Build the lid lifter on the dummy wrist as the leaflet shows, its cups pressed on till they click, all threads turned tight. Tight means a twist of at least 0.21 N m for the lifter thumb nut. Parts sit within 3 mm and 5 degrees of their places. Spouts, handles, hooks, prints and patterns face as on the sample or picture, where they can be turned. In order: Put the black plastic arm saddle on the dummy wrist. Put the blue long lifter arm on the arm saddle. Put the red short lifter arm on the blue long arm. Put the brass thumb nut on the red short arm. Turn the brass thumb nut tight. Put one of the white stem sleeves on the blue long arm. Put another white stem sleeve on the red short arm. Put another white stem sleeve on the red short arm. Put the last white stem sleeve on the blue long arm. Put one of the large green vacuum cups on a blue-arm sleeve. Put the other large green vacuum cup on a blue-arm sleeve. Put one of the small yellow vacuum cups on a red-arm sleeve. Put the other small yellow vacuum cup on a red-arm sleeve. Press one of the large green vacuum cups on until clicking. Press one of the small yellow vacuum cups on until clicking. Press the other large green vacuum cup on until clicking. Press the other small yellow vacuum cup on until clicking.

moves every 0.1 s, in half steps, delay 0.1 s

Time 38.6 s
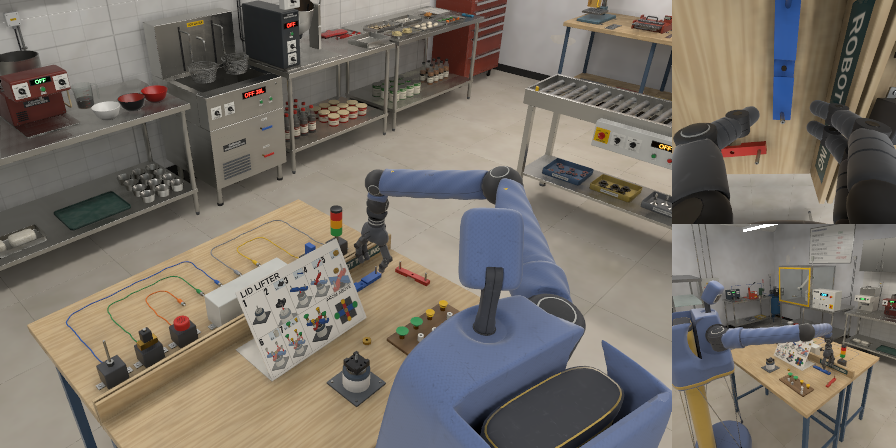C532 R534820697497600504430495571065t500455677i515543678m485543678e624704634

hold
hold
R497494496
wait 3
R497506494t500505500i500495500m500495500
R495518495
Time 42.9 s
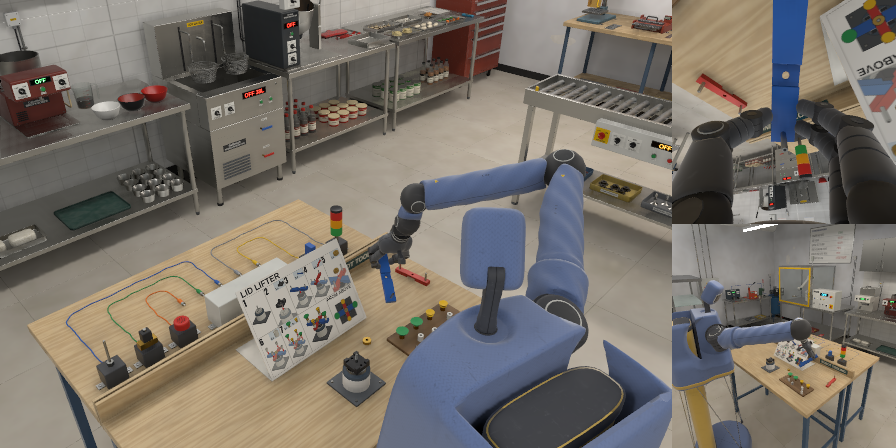C532 R541793656479587544405493468028t500474676i515525678m485525678e661685624

R477494405508446476500
R475494405506446477500
R473494405506444477500e468482503
R471494405509444478500t500523491i500481493e464478504
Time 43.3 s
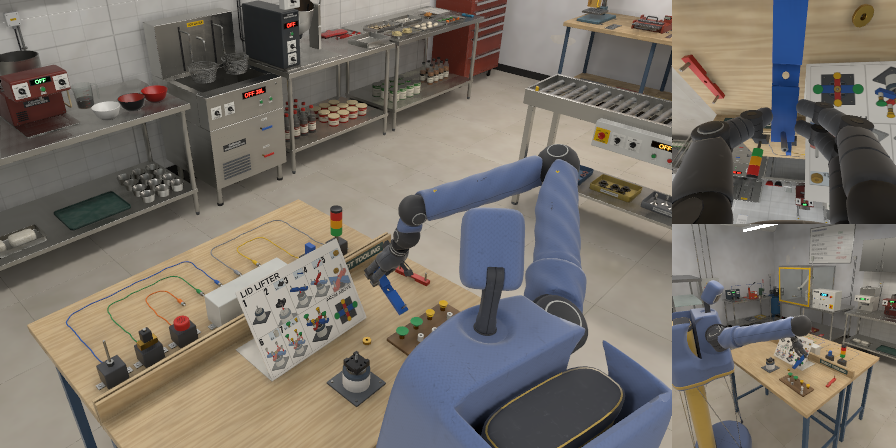C532 R536793637476588541426511433028t500474676i515525678m485525678e655681625

R469494406509444478500e458478505
R467494406509444478500e454482505
R465496406509442478500e448482504
R465496406507442479500e444480503
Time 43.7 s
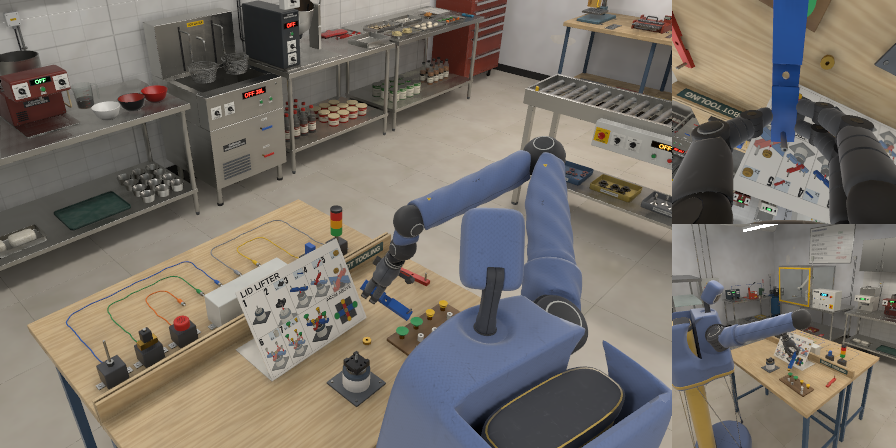C532 R529792617473589537462525411028t500474676i515525678m485525678e643675626

R465496406502444477500e438478502
R465496406498446474500e429476499
R465496406493448471500e420474497
R463496409489450469500e416476493
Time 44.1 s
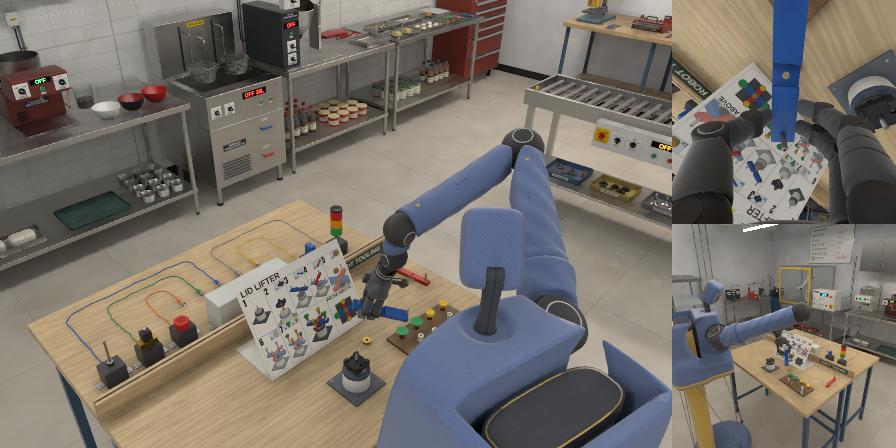C532 R522793598476594526505528404028t500474676i515525678m485525678e626669625

R463498409485450468500e409478490
R461500407482452466500
R460500405483454468500
R460504403483456470500
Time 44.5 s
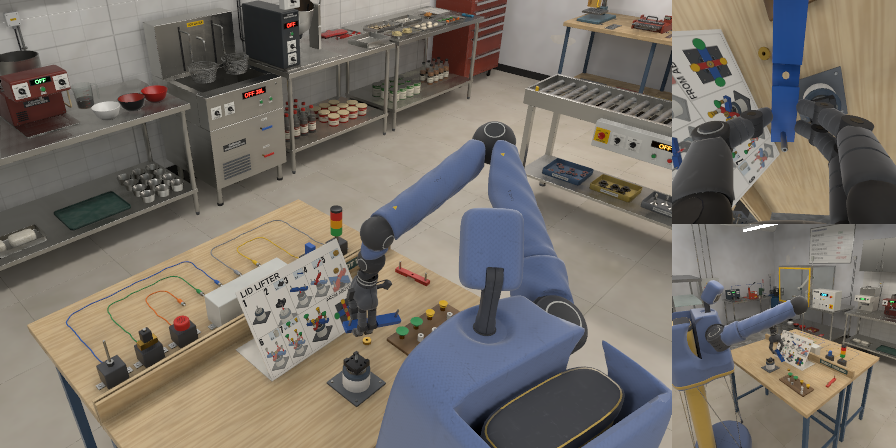C532 R514793578492599510544512411028t500474676i515525678m485525678e603664623

R463510411486462474500e389498479
R466514416489468480500e397502478
R473516431492476487500e420510482
R481520446495480493500
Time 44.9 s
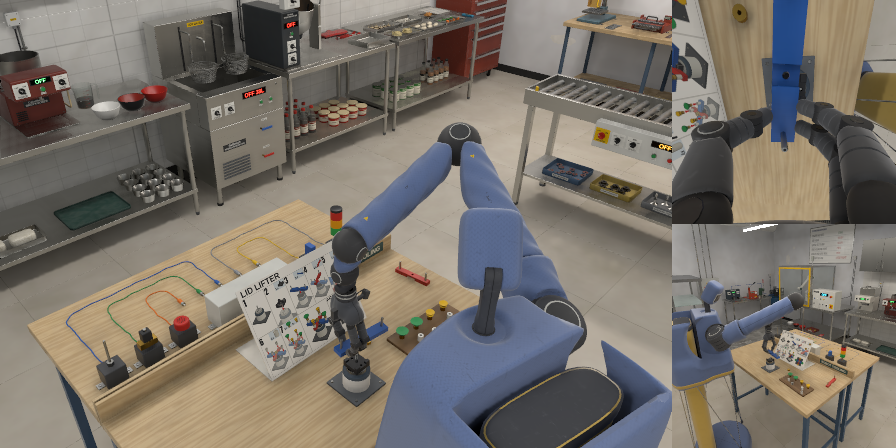C532 R508797561506600501565497424028t500474676i515525678m485525678e581664618

R488522465497488496500
R493520481500494498500
R496512490
hold
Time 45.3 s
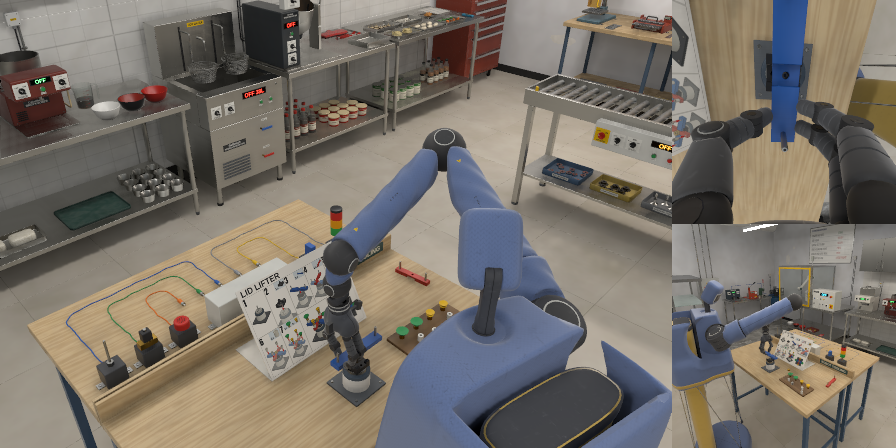C532 R506801556507600500570495428028t500474676i515525678m485525678e575667617

R499496496500500500500
hold
hold
hold
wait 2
